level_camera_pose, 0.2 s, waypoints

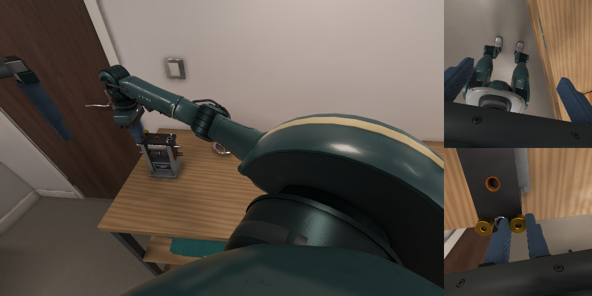R -298 377 488, 0 100 0, 2 0 -100, 20. L -242 127 130, 0 100 0, 58 0 81, 110. Base. Head -54 41. Camera 572, 0 66 75, 100 0 0
R425594372500600500502500400020 L439532282500600500558500581110 B500500500 E500500

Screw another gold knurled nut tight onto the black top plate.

R425594372500600500502500400035
